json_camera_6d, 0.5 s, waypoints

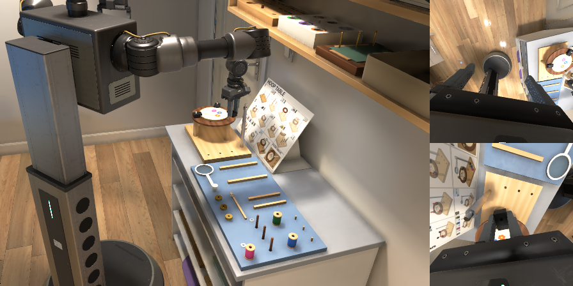R 78 -133 1697, -5 87 50, -71 32 -63, 25. L -431 -508 1699, -5 86 50, 99 11 -9, 110. Base. Camera 930, 5 -86 -50
{"right": {"position": [0.078, -0.133, 1.697], "rotation": [0.707, 0.380, -0.596, -0.706, 0.323, -0.631], "gripper": 0.025}, "left": {"position": [-0.431, -0.508, 1.699], "rotation": [0.134, -0.492, 0.860, 0.990, 0.107, -0.093], "gripper": 0.110}, "base": [0.000, 0.000, 0.000]}

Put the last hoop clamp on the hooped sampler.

{"right": {"position": [0.060, -0.151, 1.758], "rotation": [0.751, 0.360, -0.553, -0.659, 0.347, -0.667], "gripper": 0.000}, "left": {"position": [-0.431, -0.508, 1.699], "rotation": [0.134, -0.491, 0.861, 0.990, 0.106, -0.093], "gripper": 0.110}, "base": [0.000, 0.000, 0.000]}
